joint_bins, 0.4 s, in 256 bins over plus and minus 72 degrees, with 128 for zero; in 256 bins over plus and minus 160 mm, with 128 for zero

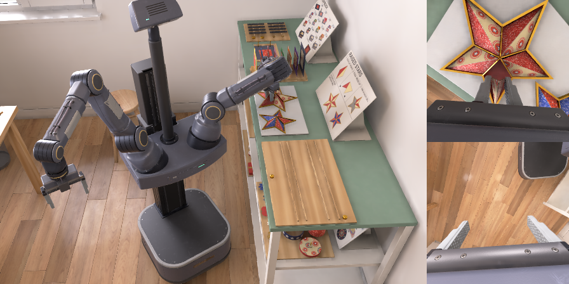R joints 41 -2 -1 86 -15 83 -42, 283 -515 292, 0 0 -100, 0 100 0, 110. L joints 56 41 -77 101 66 58 124, -57 623 43, -1 11 -99, 99 12 0, 25. Torso joints 535. Base. Camera 1306 -501 1355, -64 36 -68, 51 86 -3

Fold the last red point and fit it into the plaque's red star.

128 128 128 128 128 128 128 255 129 129 130 128 130 127 127 44 128 128 128 128
